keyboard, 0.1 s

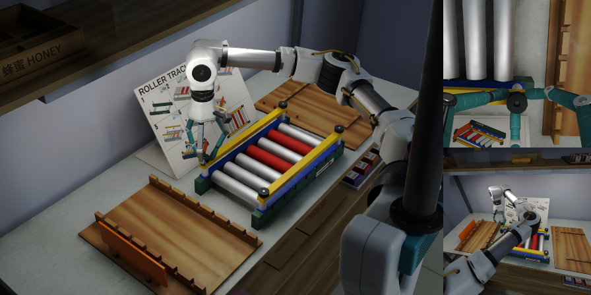R -55 875 1093, 0 100 0, -93 0 -35, 27, tips 0 -19 199, 15 11 199, -21 9 200. Base. Camera 1815, -1 61 79, 100 1 0

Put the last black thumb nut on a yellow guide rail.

> q12 z4 thumb 0 -1 0 index 2 1 0
